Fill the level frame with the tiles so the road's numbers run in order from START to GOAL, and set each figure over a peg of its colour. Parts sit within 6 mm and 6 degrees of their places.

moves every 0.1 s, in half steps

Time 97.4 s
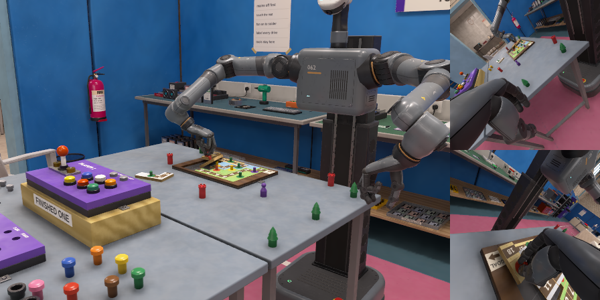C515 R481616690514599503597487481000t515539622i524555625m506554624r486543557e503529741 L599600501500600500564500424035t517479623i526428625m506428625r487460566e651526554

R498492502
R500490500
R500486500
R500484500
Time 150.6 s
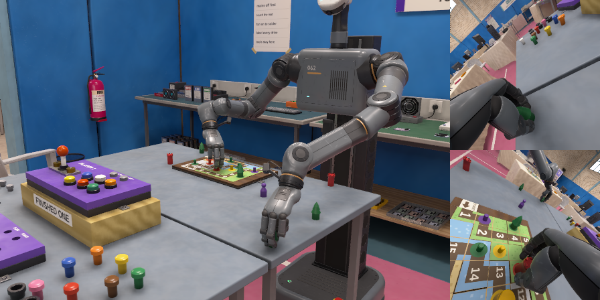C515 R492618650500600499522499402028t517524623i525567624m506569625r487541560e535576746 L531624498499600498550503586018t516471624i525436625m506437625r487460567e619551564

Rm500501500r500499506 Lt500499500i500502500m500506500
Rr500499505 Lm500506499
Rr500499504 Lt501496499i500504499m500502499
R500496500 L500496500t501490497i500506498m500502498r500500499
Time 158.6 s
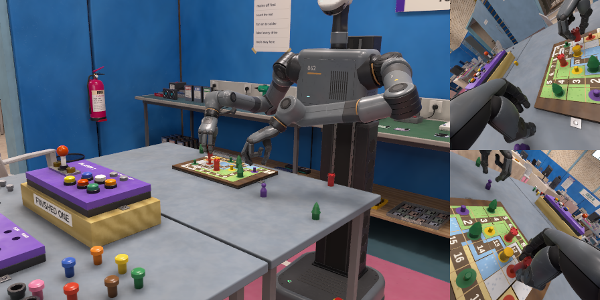C515 R485610673499600499471498404015t517530623i525562624m506561624r487542557e555574757 L529604604496600500600504505030t517477624i526431625m506430624r487460566e630544558

L525520402500480498500e555496490
Ri500497499 L522532413500482498500e546502494
Rm500494498 L514536444500488500500e527510500
L508534474500494500500
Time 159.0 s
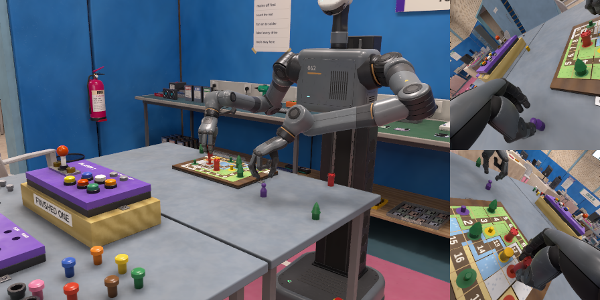C515 R485609673499600499471498404015t517530623i525562624m506562625r486543556e555574757 L533611588497600500599503516030t517477624i526431625m506430624r487460566e640544556

L502520491
hold
L500500500
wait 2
R502504498498500502500
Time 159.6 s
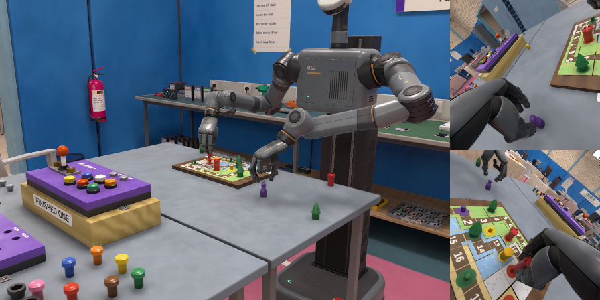C515 R485610673499600499471498404015t517530623i525562624m506562625r486543556e555574757 L533613588497600500599503517030t517477624i526431625m506430624r487460566e640545557

R501508496499500504500
R501510494499500506500
R499512494499500506500
R502512498499500504500e511510493
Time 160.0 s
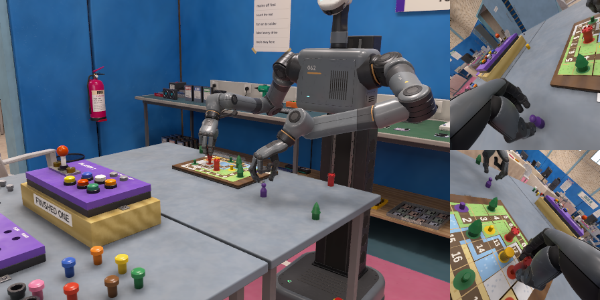C515 R485611672495600498471497404015t517530623i525562624m506562625r486543556e557575757 L533612588497600500599503517030t517477624i526431625m506430624r487460566e640545557

R500512500
R500516500
R500518500
R500520500
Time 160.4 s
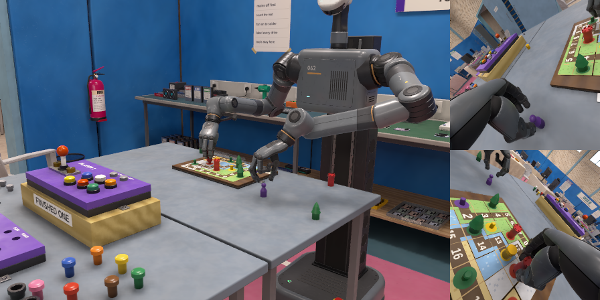C515 R484615672494600498471496404015t517530623i525562624m506562625r486543556e558576756 L533612588497600500599503517030t517477624i526431625m506430624r487460566e640545556

R500520500
hold
R502504500
Rt499509498m500493497
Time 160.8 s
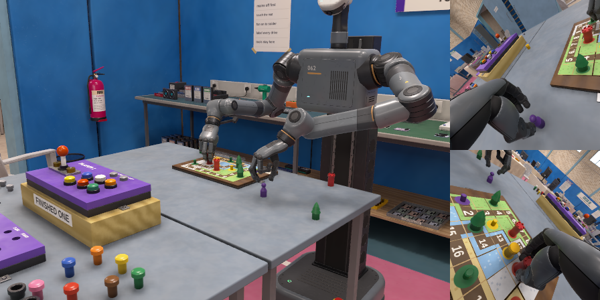C515 R484618672494600497471496404015t517530623i525562624m506561625r486543556e559577755 L533612588497600500599503517030t517477624i526431625m506430624r487460566e640545556

Rt499510497i500496499
Rt500508498i500497499m500494497 L500504500
Rt500503500i500499500m500498500 L498516500
Rt501499500i500501500m500501500 L496532501500498498500
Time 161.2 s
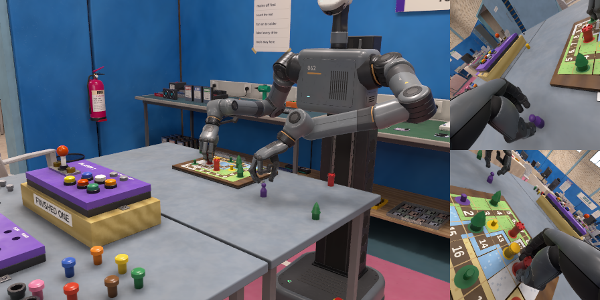C515 R485618672494600497471496404015t517530623i525561624m506561624r486543556e559577755 L533613588497600500599503517030t517477624i526431625m506430624r487460566e640546557

Rt500499500i500502500m500501500 L498542500
Rt500498500i500502500m500502500 L500544500t500497500i500503500m500502501
Rt500498500i500503500m500503500 L500534500t500494500i500505500m500504501
Rt500496500i500505500m500506500r500499502 L500522502m500504500
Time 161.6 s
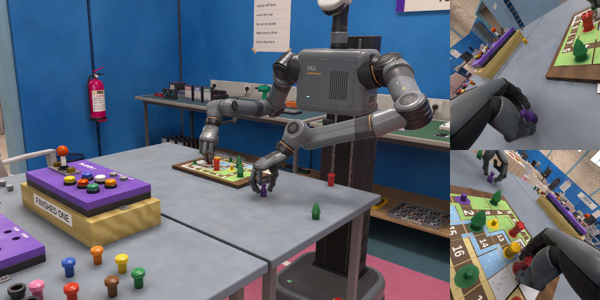C515 R485618672494600497471496404020t517527624i525564624m506564625r486543556e559577755 L533623588498600500598502518026t517474624i525433625m506431625r487460566e639552559

Rt500497500r500499505 L500510500t500495500i500505500m500506500
Ri500503500m500504500r500498506 Lt500495500i500505500m500506500
Ri500502500r500498506 Lt500495500i500505500m500505500
Rr500499505 Lt500501500i500499500m500506500
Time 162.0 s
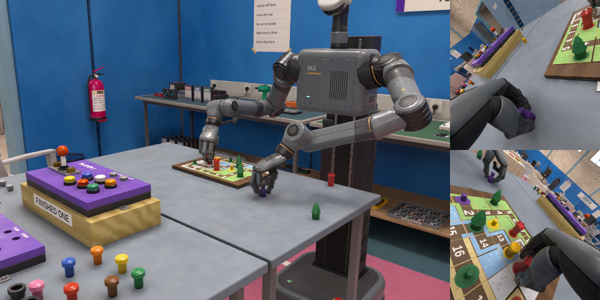C515 R485618672494600497471496404027t517525624i525568624m506569625r487541562e559577755 L533624588498600499598502518017t517470624i525437625m506437625r487460566e639553559

Rr500500504 Lt500497499i500502499m500502499
Lt501491497i500505498m500503498r500500499
R500496500 L500496500t501489497r500500497
R500478500 L500480502i500505499m500503499e499484494
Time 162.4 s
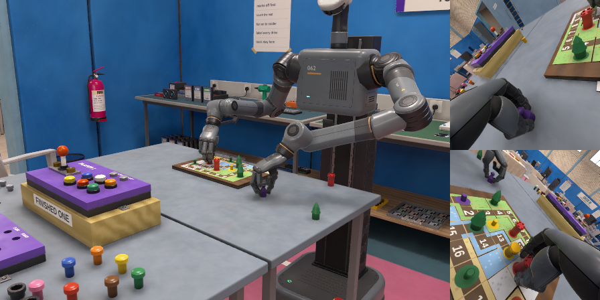C515 R485618672494600497471496404028t517525624i526569624m506569625r487540566e559577755 L533624588498600499598502518015t516469623i525437625m506439624r487460565e639552559

R498456498t500498500i500502501m500501500 L500458508500502500500t501490498i500506499m500504499r500500497e498472490
R488436490500504500500 L498440529498510500500r500500497e493468489
R477428479500508498500i500501500m500501500 L496434556500516500500m500504498r500500497e484468491
R453448455500514498500 L493444581500522500500r500500497e470476496
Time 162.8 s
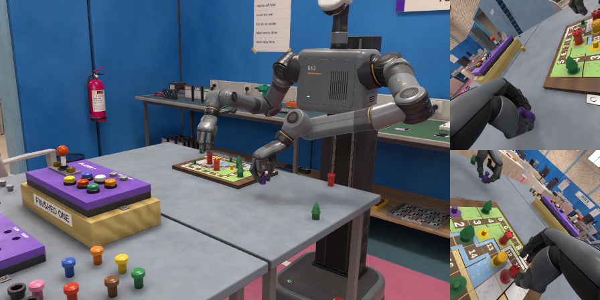C515 R483607670494600498469496405031t517523624i526571625m506570625r487540566e553576755 L533614592498600499599503513014t516469624i525437625m506439625r487460562e638546557

R430478434500518498500 L493464598500526500500e462488502
R419494422502522498500 L492482604500528500500t502490497r500499497
R419498420500522498500 L491494607500528500500
R421500421500522500500 L493500608500528500500
